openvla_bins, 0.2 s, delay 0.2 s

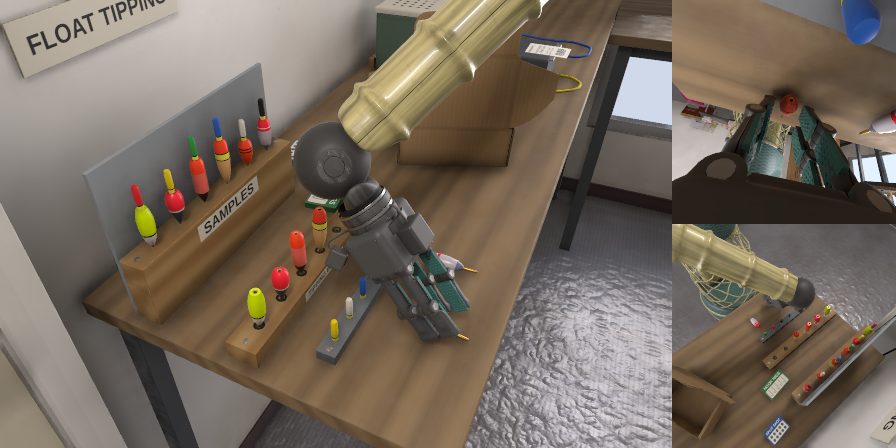R 128 109 659, 57 78 26, 46 -56 69, 34. Camera 1333, -3 -78 -62

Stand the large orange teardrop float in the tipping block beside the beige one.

128 128 128 128 128 128 78
